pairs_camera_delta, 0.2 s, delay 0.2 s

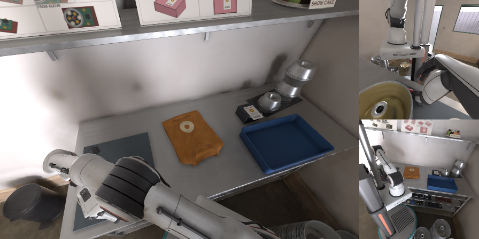R -225 342 617, 54 49 68, 43 54 -72, 45, tips 21 33 177, 34 99 178, 9 99 178, -14 57 94, -30 55 85. Base. Head 26 50. Camera 1645, 0 -64 -77

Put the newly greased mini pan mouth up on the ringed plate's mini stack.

position x=-40 y=-61 z=-28 rotation rx=-11.8 ry=-20.5 rz=+9.4 grip=-1 thumb thumb_x=+0 thumb_y=+1 thumb_z=+0 index index_x=+0 index_y=+0 index_z=+0 middle middle_x=+0 middle_y=+0 middle_z=+0 ring ring_x=+0 ring_y=+0 ring_z=-1 little little_x=+0 little_y=+1 little_z=+0 | base forward=+0 left=+0 turn_left=+0.0
